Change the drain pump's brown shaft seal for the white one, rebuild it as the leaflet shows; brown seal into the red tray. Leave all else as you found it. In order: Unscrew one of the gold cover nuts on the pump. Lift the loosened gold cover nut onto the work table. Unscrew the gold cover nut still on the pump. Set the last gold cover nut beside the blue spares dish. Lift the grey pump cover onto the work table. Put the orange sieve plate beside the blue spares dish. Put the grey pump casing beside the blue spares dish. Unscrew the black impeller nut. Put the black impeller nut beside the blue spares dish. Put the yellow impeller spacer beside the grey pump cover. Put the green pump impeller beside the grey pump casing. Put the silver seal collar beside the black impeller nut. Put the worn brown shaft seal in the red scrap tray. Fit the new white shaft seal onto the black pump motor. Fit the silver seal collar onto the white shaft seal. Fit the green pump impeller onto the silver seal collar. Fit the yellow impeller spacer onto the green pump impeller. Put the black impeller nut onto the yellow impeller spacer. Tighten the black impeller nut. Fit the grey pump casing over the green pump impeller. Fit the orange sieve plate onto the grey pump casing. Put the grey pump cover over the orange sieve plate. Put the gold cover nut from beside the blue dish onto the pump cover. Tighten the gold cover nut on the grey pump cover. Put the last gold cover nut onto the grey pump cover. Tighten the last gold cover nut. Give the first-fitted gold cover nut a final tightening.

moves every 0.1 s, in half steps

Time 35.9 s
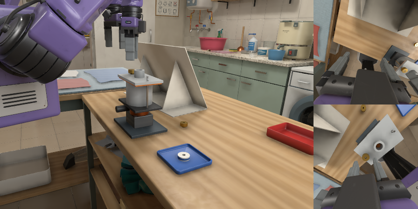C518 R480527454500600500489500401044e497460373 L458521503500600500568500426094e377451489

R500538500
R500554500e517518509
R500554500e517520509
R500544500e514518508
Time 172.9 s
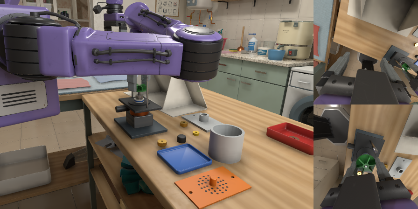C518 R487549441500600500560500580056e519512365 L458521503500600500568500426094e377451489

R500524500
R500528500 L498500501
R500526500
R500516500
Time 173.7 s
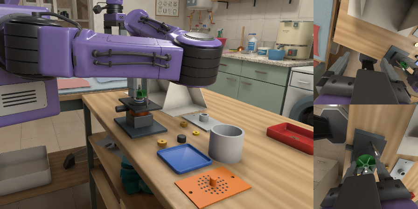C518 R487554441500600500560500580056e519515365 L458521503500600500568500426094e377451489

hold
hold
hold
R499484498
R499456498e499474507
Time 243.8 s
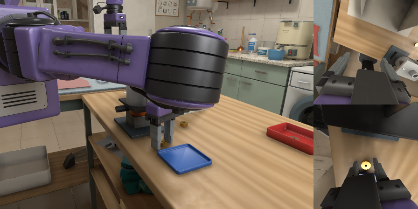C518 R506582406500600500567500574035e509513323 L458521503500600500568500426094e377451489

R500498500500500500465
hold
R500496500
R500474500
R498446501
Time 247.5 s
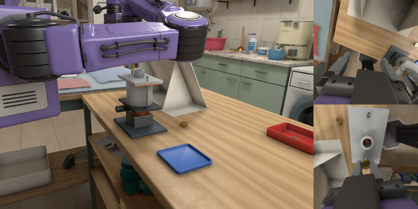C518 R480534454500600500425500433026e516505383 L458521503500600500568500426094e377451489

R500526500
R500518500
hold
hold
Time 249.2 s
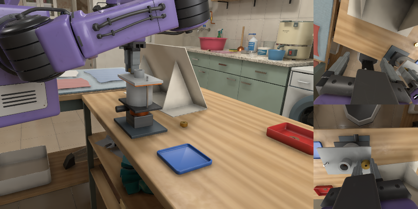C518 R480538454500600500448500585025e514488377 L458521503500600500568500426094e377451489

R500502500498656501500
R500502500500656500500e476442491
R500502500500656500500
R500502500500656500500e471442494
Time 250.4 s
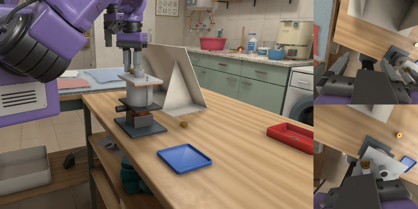C518 R480538454500600500586500449025e494458375 L458521503500600500568500426094e377451489

R500502500500656500500
R500500500500648500500e427454514
R500500500499606498500
R500500500499558498511
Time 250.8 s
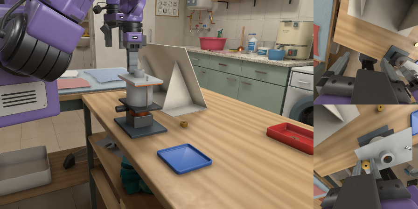C518 R480538454500600500521501402025e483450376 L458521503500600500568500426094e377451489

hold
R500500500498494501500
R500502500498448501500
R500502500500398500500e555534492
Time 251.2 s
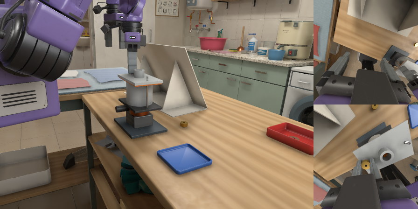C518 R480538454500600500519500402025e483450377 L458521503500600500568500426094e377451489

R500502500500362500500
R500500500500348500500e575556490
R502500499500346500500
R502498499500344500500e568562494
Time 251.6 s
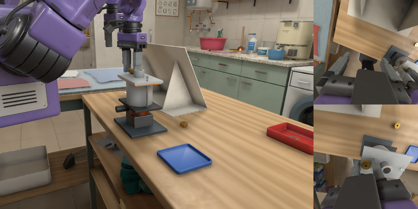C518 R480538454500600500584500446036e494458375 L458521503500600500568500426094e377451489

R500500500500344500500 L500500500
R500500500500344500500e556562501
R500500500500344500500
R502500499500344500500e545564502
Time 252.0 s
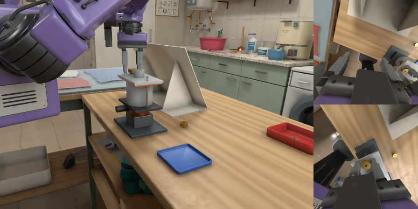C518 R480538454500600500595500532036e503468375 L458521503500600500568500426094e377451489

R500500500500344500500
R500500500500344500500e538566506
R500500500500344500500
R500500500500344500500e530564508
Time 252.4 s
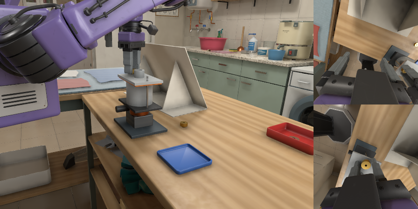C518 R480538454500600500535500594036e510478376 L458521503500600500568500426094e377451489

R500502500500344500500
R500502500500344500500e522560510
R500500500500344500500
R500500500500344500500e519564512
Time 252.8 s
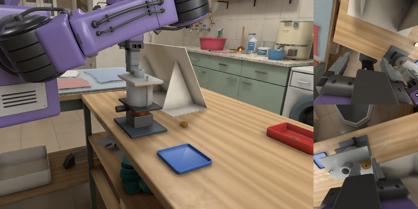C518 R480538454500600500449500586036e513488377 L458521503500600500568500426094e377451489

R498500501500344500500
R500502500500344500500
R500502500500344500500e509566516
R500500500500344500500
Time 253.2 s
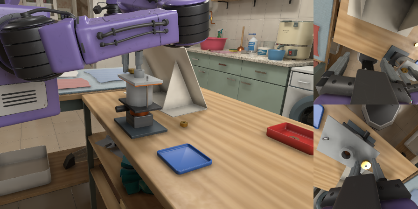C518 R480538454500600500401500515036e516498380 L458521503500600500568500426094e377451489

R498500501500344500500
R500500500500344500500e501566518
R500500500500344500500
R500500500498352501500
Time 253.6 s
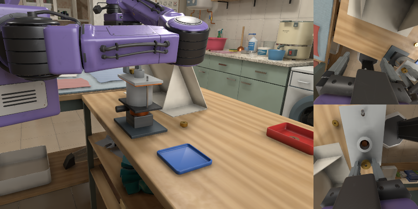C518 R480538454500600500426500433036e516509382 L458521503500600500568500426094e377450489

R500502500498394501500
R500502500500442500500
hold
hold
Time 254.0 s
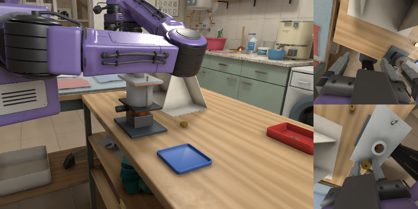C518 R480538454500600500464500407036e515514384 L458521503500600500568500426094e377450489

hold
hold
R500500500500502500464
R500498500500512500500
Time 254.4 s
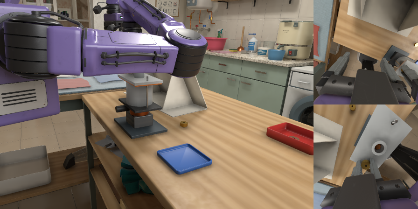C518 R480538454500600500464500407026e515514384 L458521503500600500568500426094e377450489

R500498500500552500500e502484496
R500500500500598500500
R500500500500634500500
R500500500500648500500e502438483
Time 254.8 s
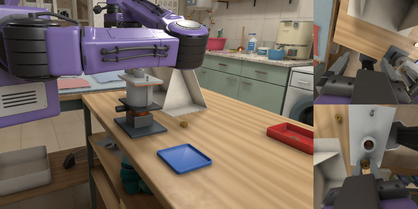C518 R480538454500600500422500438026e516509383 L458521503500600500568500426094e377451489

R500500500500652500500
R500500500500654500500e497440483
R500500500500654500500
R500500500498654501500e492440486
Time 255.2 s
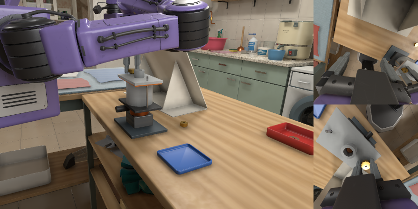C518 R480538454500600500402500520026e516499380 L458521503500600500568500426094e377451489

R500500500500654500500
R500500500500654500500e488440486
R500500500500654500500
R500500500500652500500e482444489
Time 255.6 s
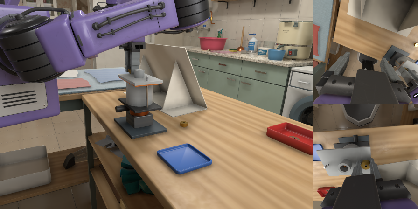C518 R480538454500600500452500588026e514489377 L458521503500600500568500426094e377451489

R500500500500652500500
R500500500500652500500e478444490
R500500500500654500500
R500500500500654500500e473444493
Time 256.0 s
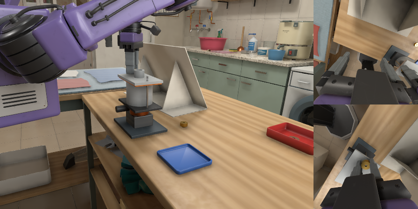C518 R480538454500600500536500593026e510479376 L458521503500600500568500426094e377451489

R500500500500654500500
R500500500500654500500e465442495
R500500500500654500500
R500500500500654500500e455442498
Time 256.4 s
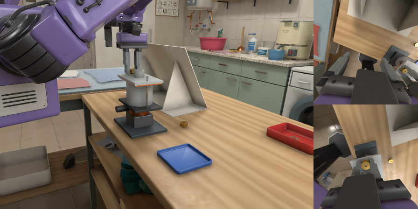C518 R480538454500600500595500532026e504469375 L458521503500600500568500426094e377451489

R500500500500652500500
R500500500500652500500e446444503
R500500500500652500500
R500500500500654500500e438444508
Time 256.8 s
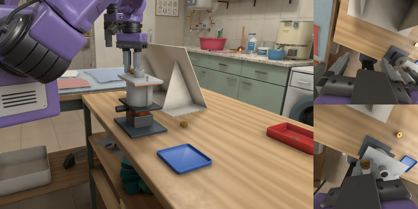C518 R480538454500600500586500449026e496460375 L458521503500600500568500426094e377451489

R500500500500654500500
R500500500500646500500e433452511
R500500500500604500500
R500500500500558500510
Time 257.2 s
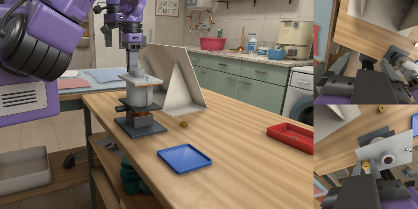C518 R480538454500600500528500404026e485452376 L458521503500600500568500426094e377451489

R500500500500518500500
R500500500500494500500
R500500500500448500500
R500500500500400500500e551534492
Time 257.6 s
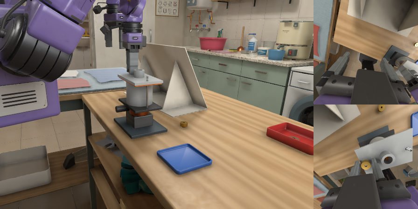C518 R480538454500600500537500407036e485451376 L458521503500600500568500426094e377451489

R500500500500364500500
R500500500500348500500e573558491
R502500499500344500500
R502500499500344500500e564562496
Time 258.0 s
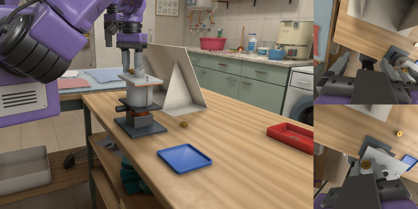C518 R480538454500600500594500466036e496460375 L458521503500600500568500426094e377451489

R502500499500344500500
R500500500500344500500e552564503
R500500500500344500500
R498500501500344500500e544564505
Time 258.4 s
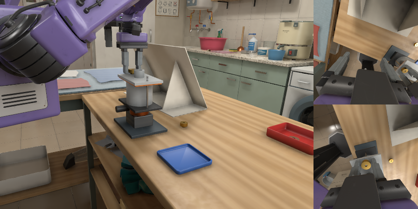C518 R480538454500600500586500552036e504470375 L458521503500600500568500426094e377451489

R501500502500344500500
R500500500500344500500e534564508
R500500500500344500500
R500500500500344500500
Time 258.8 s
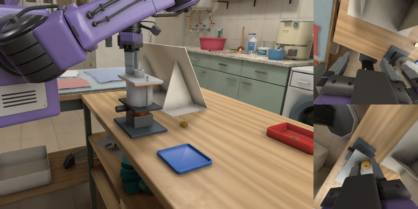C518 R480538454500600500514500599036e510480376 L458521503500600500568500426094e377451489

R500500500500344500500e524562509
R500500500500344500500
R500502500501344502500
R500502500500344500500e518566511
